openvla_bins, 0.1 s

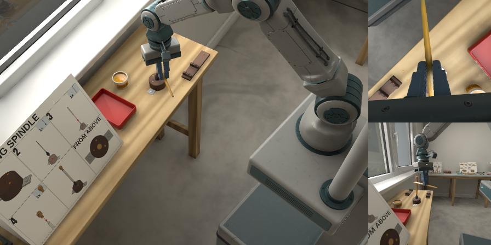R -65 -152 1441, 5 66 75, -94 28 -19, 9. Base. Camera 1276, -1 -56 -83

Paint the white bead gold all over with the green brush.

128 129 130 128 128 128 0 128 128 128
